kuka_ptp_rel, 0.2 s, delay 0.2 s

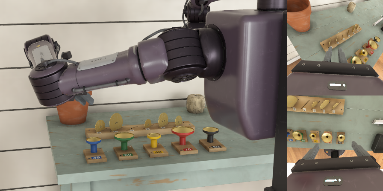R joints 126 14 -116 88 -75 36 160, 509 -56 233, 0 0 -100, 0 -100 0, 110. L joints 62 57 -51 73 -66 18 57, 634 281 152, 39 -65 -65, -76 -63 18, 20. Torso joints 703. Camera -846 695 544, 90 -37 -24, -39 -92 0

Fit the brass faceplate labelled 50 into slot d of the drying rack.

R: PTP_REL {A1 0.02, A2 -0.05, A3 0.04, A4 0.01, A5 -0.02, A6 0.01, A7 0.05}
L: PTP_REL {A1 6.57, A2 -7.84, A3 -6.69, A4 -9.70, A5 -3.27, A6 -3.55, A7 -5.18}
